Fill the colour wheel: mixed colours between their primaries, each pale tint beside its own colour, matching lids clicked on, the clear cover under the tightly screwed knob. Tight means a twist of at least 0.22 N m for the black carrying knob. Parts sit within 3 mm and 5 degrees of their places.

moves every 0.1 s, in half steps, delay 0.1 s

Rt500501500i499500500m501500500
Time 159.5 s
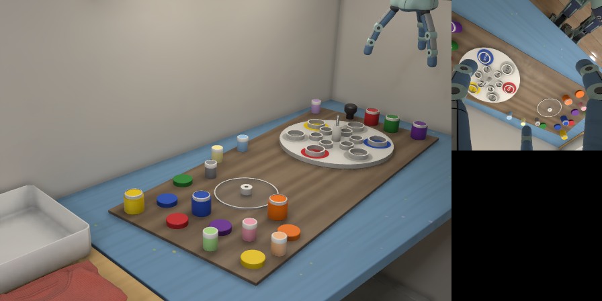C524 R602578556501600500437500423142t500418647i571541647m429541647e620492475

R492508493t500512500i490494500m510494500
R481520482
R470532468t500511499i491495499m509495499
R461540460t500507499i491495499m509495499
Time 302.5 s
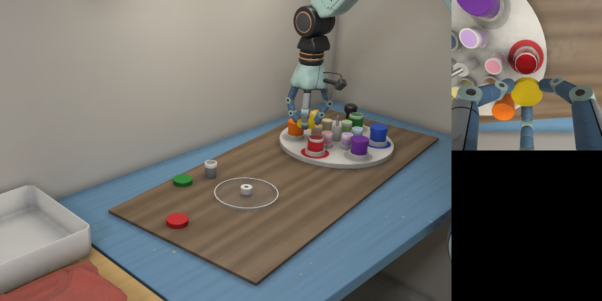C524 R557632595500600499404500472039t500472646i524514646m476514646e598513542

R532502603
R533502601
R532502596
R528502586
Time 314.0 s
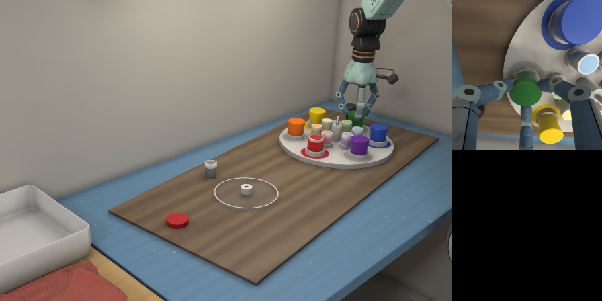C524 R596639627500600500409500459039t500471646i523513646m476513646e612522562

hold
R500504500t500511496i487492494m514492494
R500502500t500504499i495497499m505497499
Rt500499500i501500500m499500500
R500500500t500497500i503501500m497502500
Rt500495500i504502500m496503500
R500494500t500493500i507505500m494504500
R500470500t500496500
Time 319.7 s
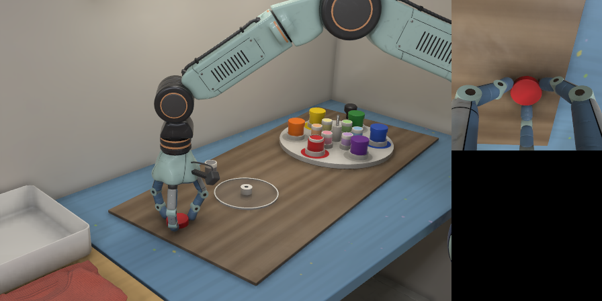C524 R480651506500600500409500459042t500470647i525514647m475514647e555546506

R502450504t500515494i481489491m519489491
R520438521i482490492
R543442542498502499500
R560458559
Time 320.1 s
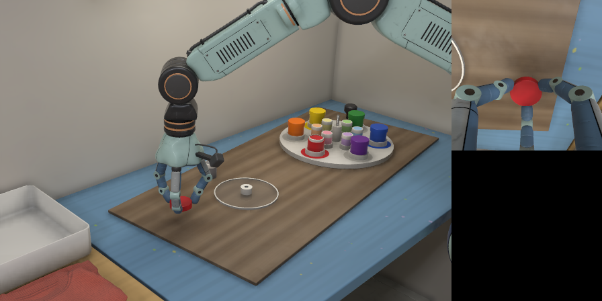C524 R483641509500600500409500459039t500471646i523513646m477514646e558540507

R568476569500502500500i483490492
R573484574
R573484574501504498500
R574484572
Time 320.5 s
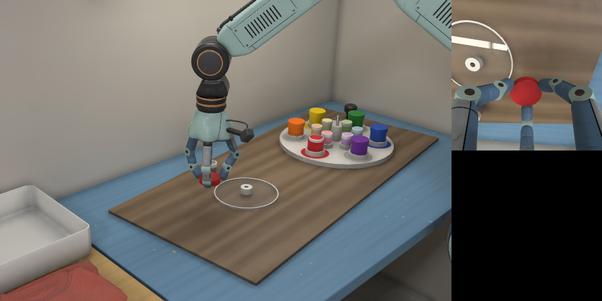C524 R498635524499600500408499461039t500471646i523513646m477514646e569526514

R573484574
R573484574501504498500
R574486575
R574490575501502498500
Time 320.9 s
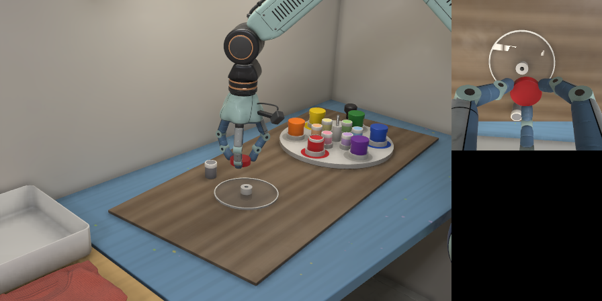C524 R515632540499600500407499463039t500471646i523513646m477514646e579517521

R574496572501502498500
R574500572500504500500
R574502575
R576502576501502498500
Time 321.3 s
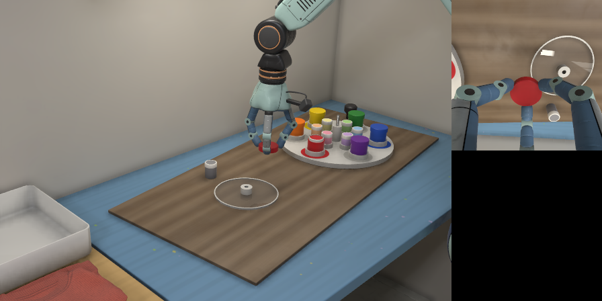C524 R531631556499600500406499465039t500471646i523513646m477514646e588511527

R574502575501504498500
R573502574
R573504574501502498500i483491492m517488491
R570504570501502498500
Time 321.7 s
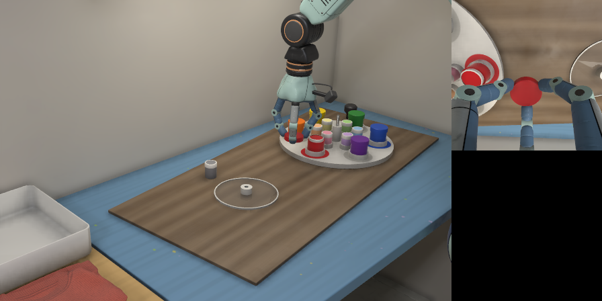C524 R547632572499600499406499467039t500471646i523513646m477514646e595509533

R565502562501504498500
R552502550
R537502536
R518500520
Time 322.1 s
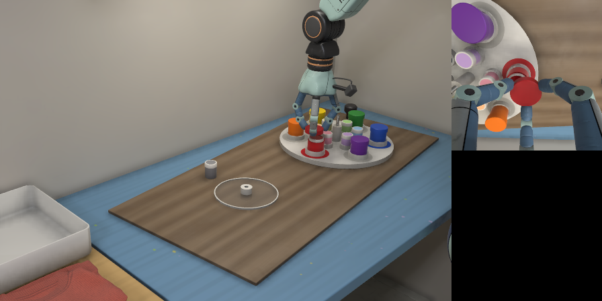C524 R560632584500600499405499469039t500471646i523514646m476513646e601509538

hold
R500500500
hold
R500502500
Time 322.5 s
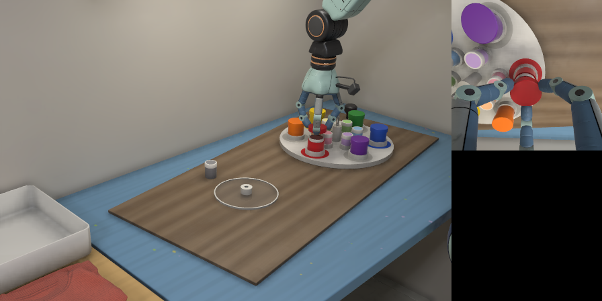C524 R562632586500600500405500469039t500471646i523514646m476513646e601509539

R499512502
R500524504
R498526503
R500520500
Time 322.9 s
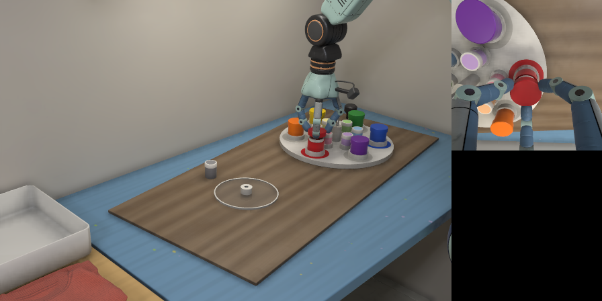C524 R562636586500600500405500469039t500471646i523514646m476513646e600510540

R501516498
R500516500
R500510500
hold
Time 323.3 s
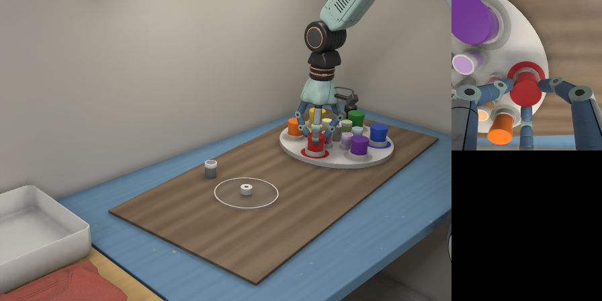C524 R562639586500600500405500469039t500471646i523514645m476513646e599512542

hold
Rt500511496i488492495m514492494
R500502500t500504499i496497499m505497499
Rt500499500i501501500m499500500
R500500500t500497500i502502500m497501500
Rt500495500i504502500m496502500
R498494499t500493500i507504500m494504500
R494472494t500496500
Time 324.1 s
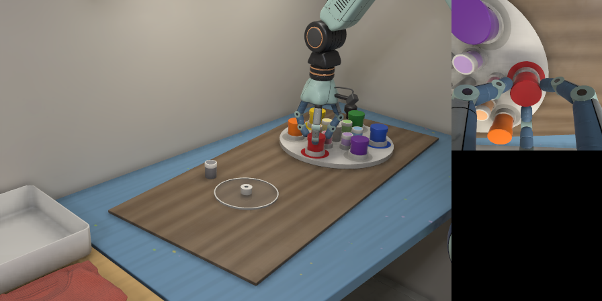C524 R562639586500600500405500469046t500468646i525515646m473515646e599512542

R485454482
R461468456
R436492432t500504500i497498500m504498500
R426504421i493495500m504498500
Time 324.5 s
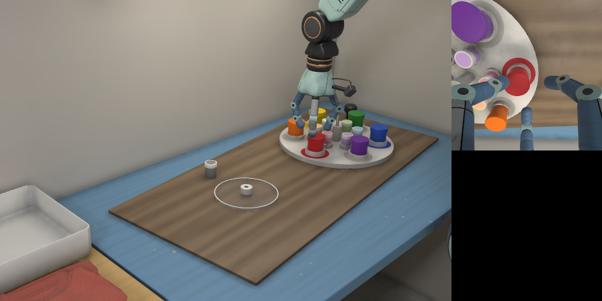C524 R558632581500600500405500469057t500464646i531519646m469518646e600509537

R425508418t500504501i497498501
R427510419t500504500i497498500m503498500
R425510418t500505500i497498500m503498500
R424510420m503498500
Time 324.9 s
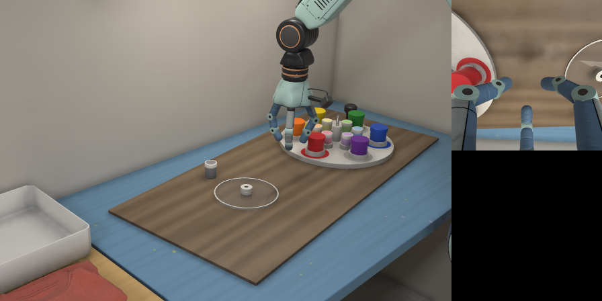C524 R541634564501600500405501469047t500468647i527516646m473516646e592510531

R426508421t500503499i497498499
R431508424t500507498i491495497m509495497
R438508433t500502499i497499499m502499499
R449508444t500506498i492496497m508495497
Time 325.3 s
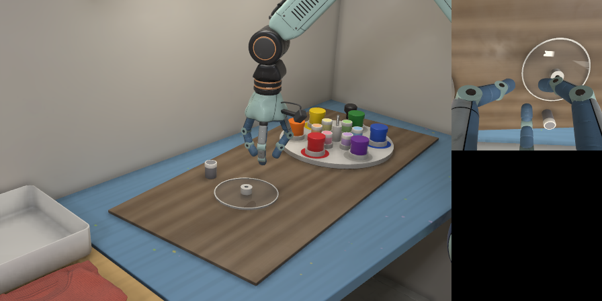C524 R523636545501600501405501469033t500475645i521512645m479512645e582515523

R464506460t500496502i504502502m497502502
R480502479
hold
hold
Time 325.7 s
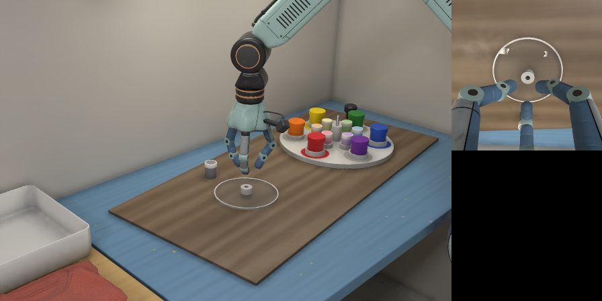C524 R516637538500600500405501469034t500474646i521512646m479512646e579517521

hold
R500526500
R499550497
R498556499
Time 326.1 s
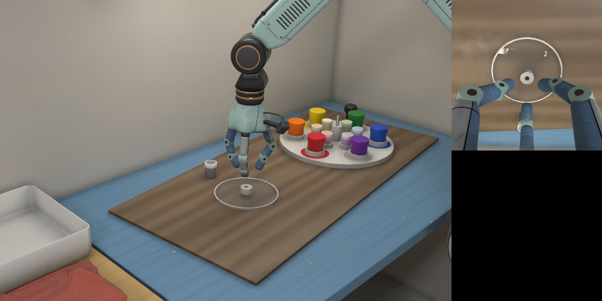C524 R516641538500600500405500469038t500472647i523513646m477514646e576520522

R500548500t500506499i495498500m505497500
R502532501i491495500m509495500
R500516500t500506500i496498500m504497500
Rt500504500i496497500m504497500
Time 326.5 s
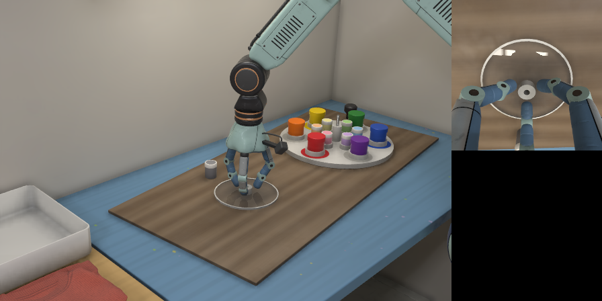C524 R516649538500600500405500469030t500476646i520512647m480512647e573523523

Rt500504500i497498500m503498500
R500500500t500502499i496498498m504498498
Rt500512494i484491491m516491491
Rt500521489i474485482m526485482
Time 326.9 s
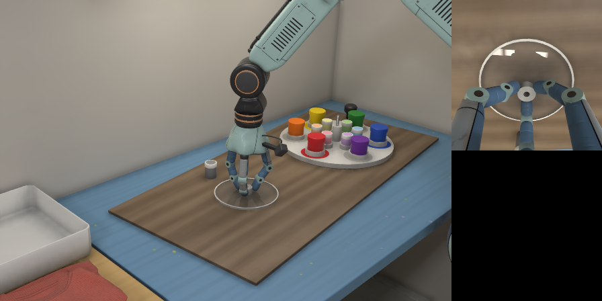C524 R516650538500600500405500469022t500480646i516509646m484509646e573524523

Rt500522488i472484481m528485481
R502496501t500522487i471483478m528485479
R505472503i471483479m527485480
R510448511t500521488i472484480m527486481
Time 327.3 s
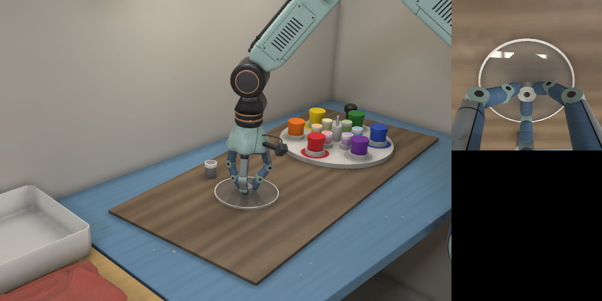C524 R516649538500600500405500469018t500483645i515509646m486507645e573524523

R531440535
R551442558i471483478m528486480
R560448571
R562452572
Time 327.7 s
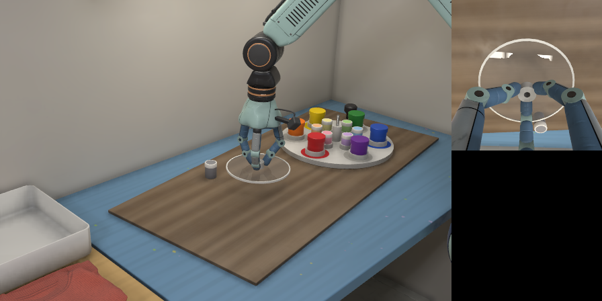C524 R524636547500600500405500469018t500483645i515509646m486507645e582515525

R564452573
R564452573
R564454573
R564456573
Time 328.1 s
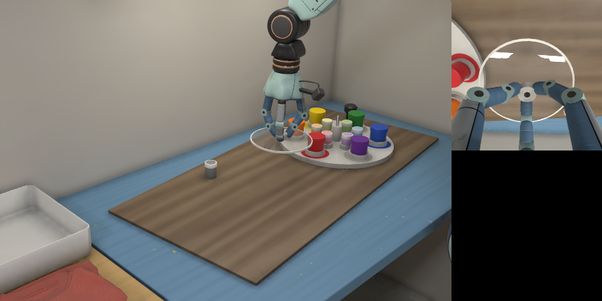C524 R539626563499600500405499469018t500483645i515509646m486508645e594508528

R564472576
R568490578
R569504580
R570512581
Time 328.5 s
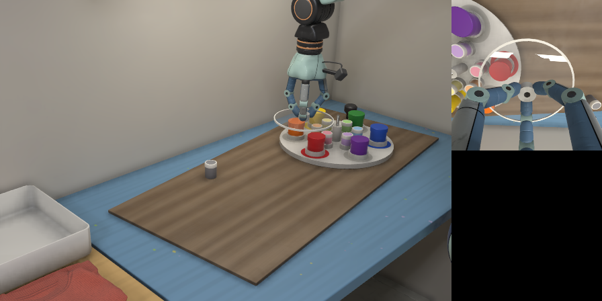C524 R554621579500600499405499469018t500483645i515509646m486508645e602505531

R571516580
R570518579
R564516576
R560514568
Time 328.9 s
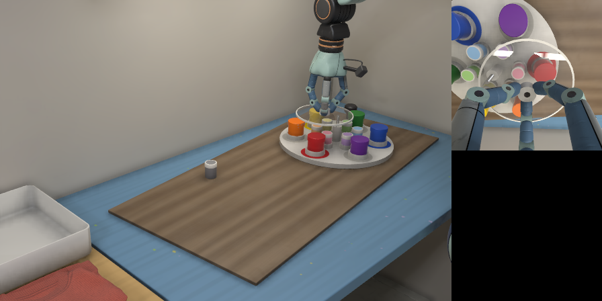C524 R569625597500600499405499469018t500483645i515509646m486508645e605507540

R547512554
R533508538503500499500
R518504520
hold
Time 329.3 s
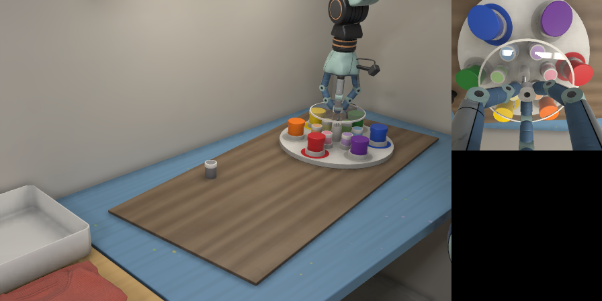C524 R578627607500600500405500469018t500483645i515509646m486508645e608510546

R500500500
hold
Ri471482478m528487480
R500502500
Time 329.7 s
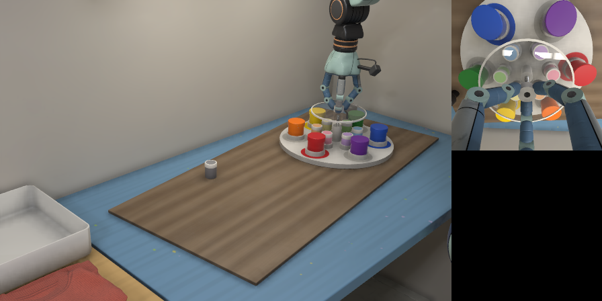C524 R579627607500600500405500469018t500483645i515509646m486508645e608510547

R500506500
R501508498
R501510498
R500512500
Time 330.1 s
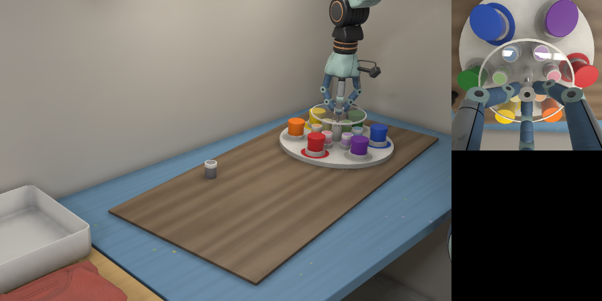C524 R579628607500600500405500469018t500483645i516509646m486508645e608511547

R500510500
hold
hold
hold
R500514500
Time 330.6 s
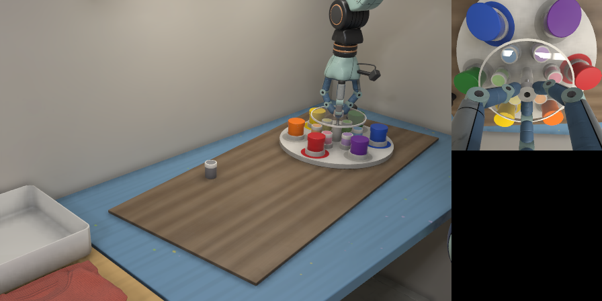C524 R579630607500600500405500469018t500483645i516509646m486508645e607512548

R499528502
R499526502
R500520500
R501512498
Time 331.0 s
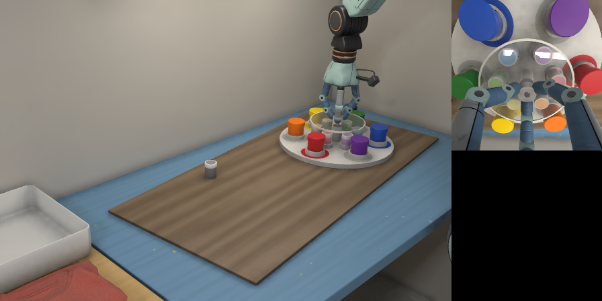C524 R579634608500600500405500469018t500483645i516509646m486508645e606514550

R500506500t500516492i477486485m522490487
R500502500t500506498i491495496m508496497
Rt500499500i501500500m499500500
Rt500497500i503502500m498501500
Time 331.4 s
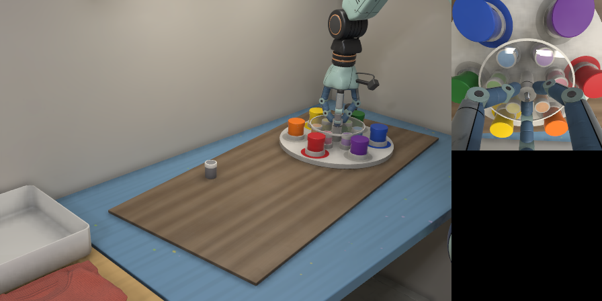C524 R579636607500600500405500469019t500482645i516509646m486508646e606514551

Rt500495500i504502500m496502500
Rt500493500i506504500m493504500
Rt500495501m493504501
hold
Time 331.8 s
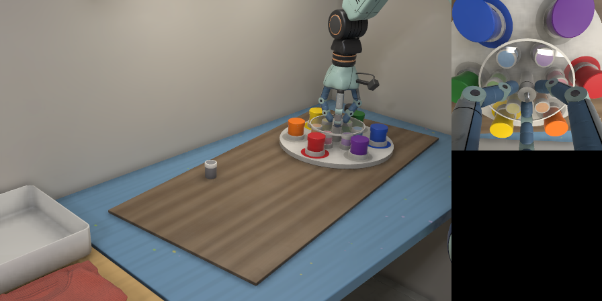C524 R579636607500600500405500469029t500477646i520511646m482510646e606514551

Ri502502501
Rt500499501i500501501
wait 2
Rt500499500
R500498500t500498500
R501476503
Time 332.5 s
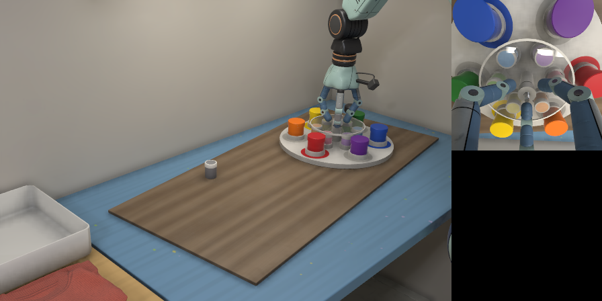C524 R579636607500600500405500469037t500474647i523513647m477513647e606514550

R502452508500498500500t500494500i505502500m495503500
R513450536500492500500t500494500i506503500m494504500
R526464566500486500500m495503500
R535480586500484500500
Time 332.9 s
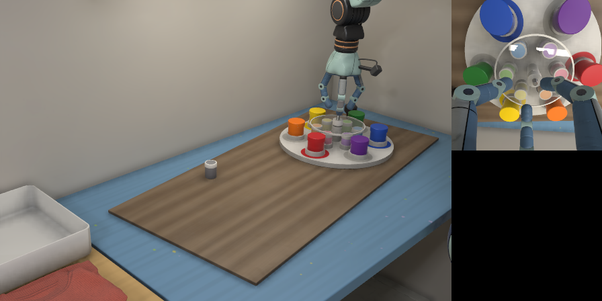C524 R581627613500600500406500465047t500468647i527516647m473516647e608512549

R537494594500484500500
R535504593500484500500
R536512591501484498500
R536520591503484499500
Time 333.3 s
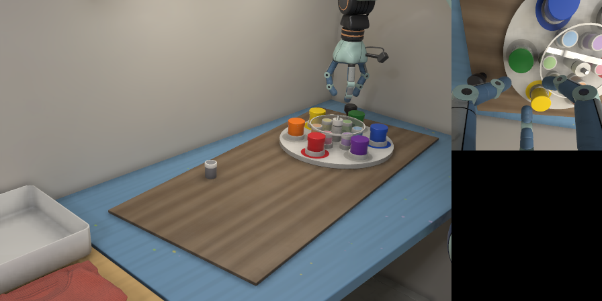C524 R589626633500600499412500453051t500467647i529517647m471517647e611520560

R536528589502484501500
R533532582502484501500
R529532576503486499500
R522530557503490499500
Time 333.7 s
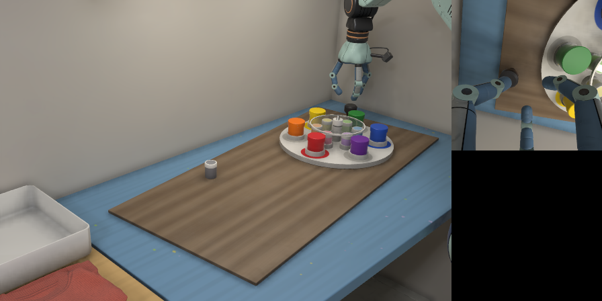C524 R596632652500600499418499443051t500467647i529517647m471517647e614534573

R513528536
R506518517
R501506505
hold
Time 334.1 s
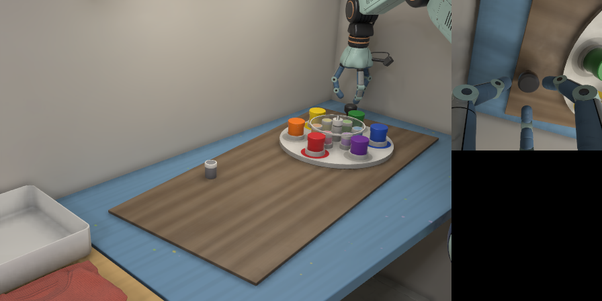C524 R599637659500600500420500440051t500467647i529517647m471517647e616544579

hold
hold
R498510496
R494520494
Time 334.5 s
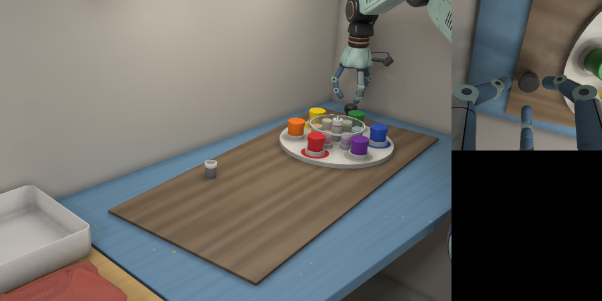C524 R599637659500600500420500440051t500467647i529517647m471517647e616544579

R496534495
R498540499t500505500i495497500m505497500
R500530500
R500516500t500505500i495497500
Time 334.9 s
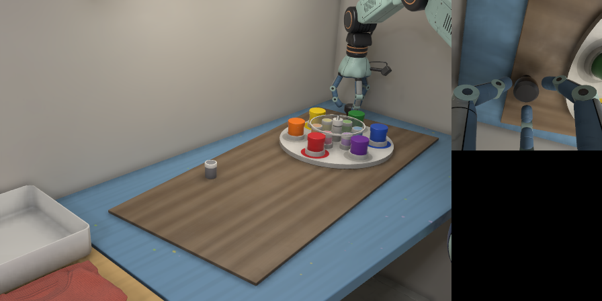C524 R598644658500600500420500440046t500469647i527516647m473516647e615547580

Rt500505500i495497500m505497500
Rt500505500i495497500m505497500
Rt500507497i491495496m509495496
Rt500515493i481489490m519489490
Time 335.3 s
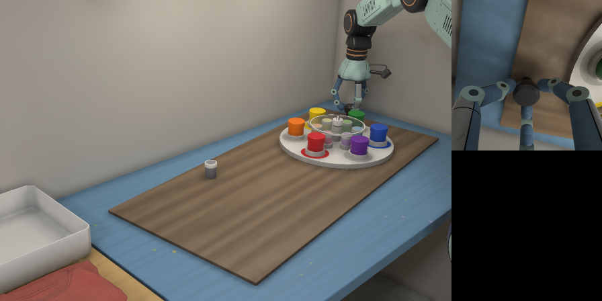C524 R598645658500600500420500440034t500475647i522513647m479512647e615548580

Rt500517492i479488488m520488488
Rt500517493i479488489m520488490
R500498500t500520491i476486486m523486487
R497486493i476485486
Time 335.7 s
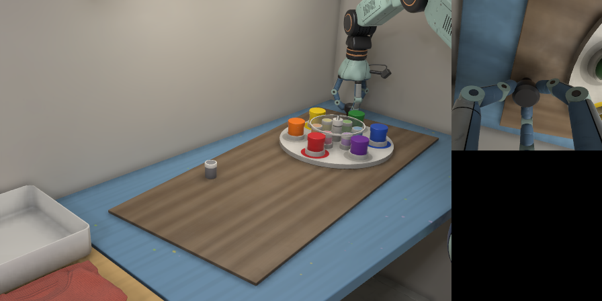C524 R598645658500600500420500440030t500476646i519512646m481511645e615547580

R495472485500498500500i477485486
R490462473500486500500t500518492i478486487m522487488
R487456467500474500500
R486456461500468500500i479486488m521487488
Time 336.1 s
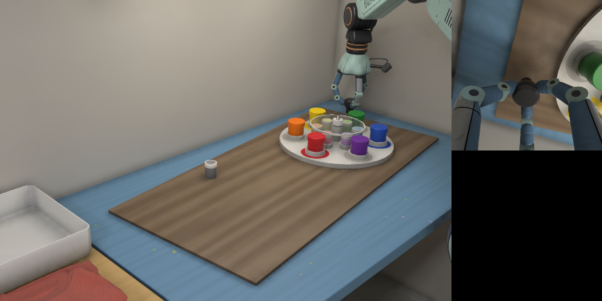C524 R597639654500600501424500435030t500476646i519512646m481511645e614542577

R485458459498466499500
R483458458498466499500m520487489
R484460460500468500500
R485458459500468500500t500517493i480487489
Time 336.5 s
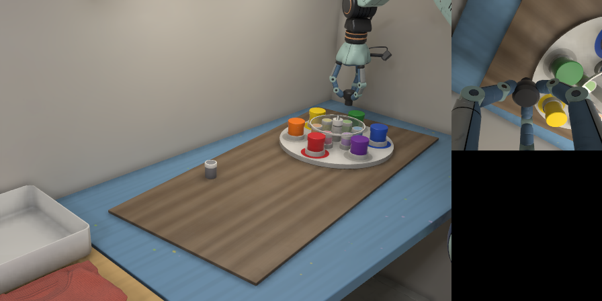C524 R593630645500600501443500418030t500476646i519511646m481511645e613531570

R485458459498468499500
R483460458498466499500
R483466458498466499500m519488489
R482476452500468500500
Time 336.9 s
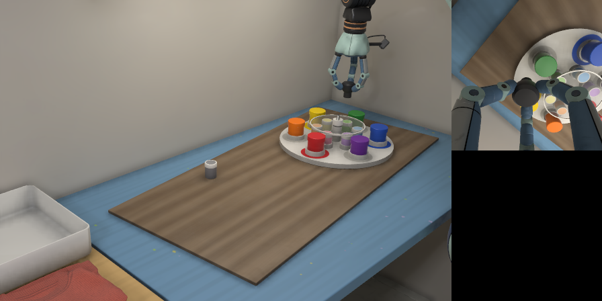C524 R590621635500600500466501406030t500476646i520511646m481511645e612521562

R481488447500468500500t500517493i481488490m518488490
R480498444498466499500
R479506446497468501500i482488490
R477510445499468502500t500516493m517489491
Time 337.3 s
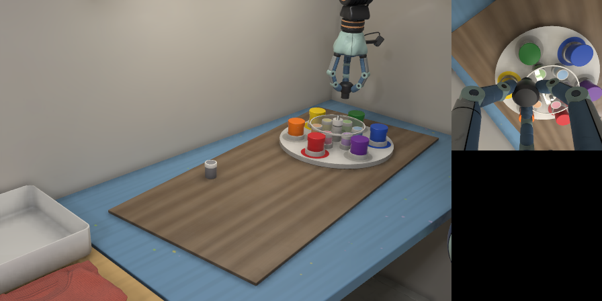C524 R585619624500600500490500400030t500476646i520511646m481511645e611514554

R479510446500468500500
R482510448500466500500
R482508452500470500500
R485506463498482499500
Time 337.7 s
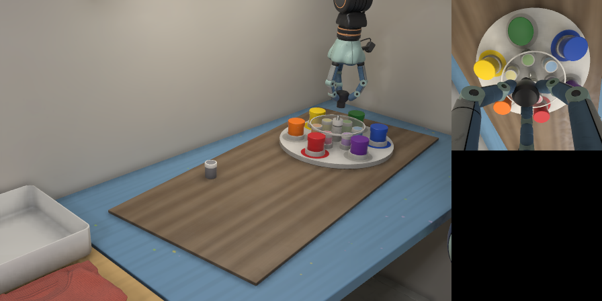C524 R581622612500600500515500401030t500476646i520511646m481511645e610510547

R489504472
R495502485
hold
hold
